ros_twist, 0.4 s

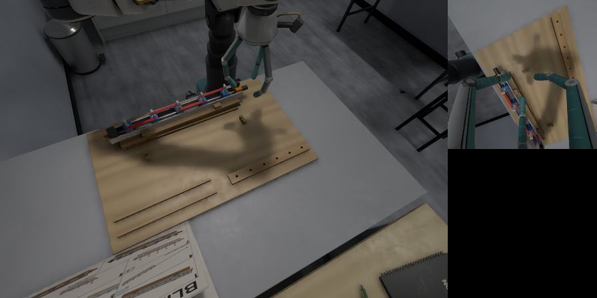R 476 -152 164, -1 0 -100, 58 -81 -1, 61, tips 0 -37 199, 32 18 199, -31 18 199. Base. Camera 850 -419 607, -43 23 -87, 43 90 3

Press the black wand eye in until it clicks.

twist: {linear: {x: 0.055, y: -0.015, z: 0.029}, angular: {x: 0.00, y: 0.00, z: 0.00}}
gripper: {position: 0.063}
thumb: {thumb_x: 0.000, thumb_y: 0.000, thumb_z: 0.000}
index: {index_x: 0.000, index_y: 0.000, index_z: 0.000}
middle: {middle_x: 0.000, middle_y: 0.000, middle_z: 0.000}
cmd_vel: {linear: {x: 0.000, y: 0.000}, angular: {z: 0.000}}
